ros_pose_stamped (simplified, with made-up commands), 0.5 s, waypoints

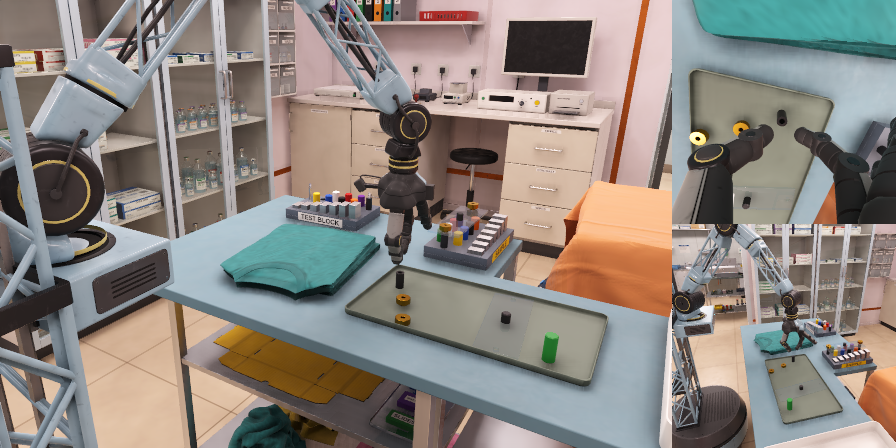R 601 -341 95, 5 1 -100, 99 15 5, 26, tips 0 -25 175, 30 125 156, 0 24 178, -30 125 157. Base. Camera -392 -756 537, 81 47 -34, 50 -86 0
pose: {position: {x: 0.6014, y: -0.3415, z: 0.0952}, orientation: {x: 0.653, y: 0.757, z: 0.019, w: 0.016}}
gripper: {position: 0.0258}
thumb: {thumb_x: 0.0000, thumb_y: -0.0255, thumb_z: 0.1755}
index: {index_x: 0.0303, index_y: 0.1251, index_z: 0.1564}
middle: {middle_x: 0.0000, middle_y: 0.0236, middle_z: 0.1779}
ring: {ring_x: -0.0303, ring_y: 0.1247, ring_z: 0.1570}
base: {forward: 0.0000, left: 0.0000, turn_left: 0.000}

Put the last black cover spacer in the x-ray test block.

pose: {position: {x: 0.6012, y: -0.3427, z: 0.0477}, orientation: {x: 0.659, y: 0.752, z: 0.018, w: 0.018}}
gripper: {position: 0.0265}
thumb: {thumb_x: 0.0000, thumb_y: -0.0245, thumb_z: 0.1755}
index: {index_x: 0.0303, index_y: 0.1253, index_z: 0.1561}
middle: {middle_x: 0.0000, middle_y: 0.0226, middle_z: 0.1779}
ring: {ring_x: -0.0303, ring_y: 0.1241, ring_z: 0.1572}
